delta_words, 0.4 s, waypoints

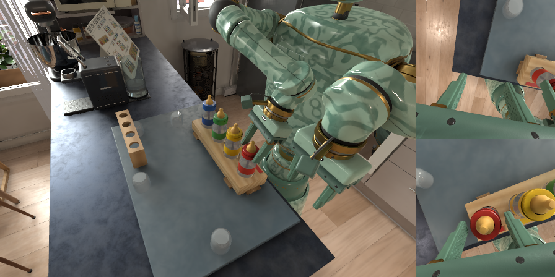R 134 426 404, -32 94 -10, -32 0 95, 61. L 206 356 237, 0 100 0, -46 0 89, 61. Base. Camera 572, 2 69 72, 100 -3 0

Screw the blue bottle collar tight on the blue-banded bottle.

R left 1 up 19 close 1 L right 0 B500500500
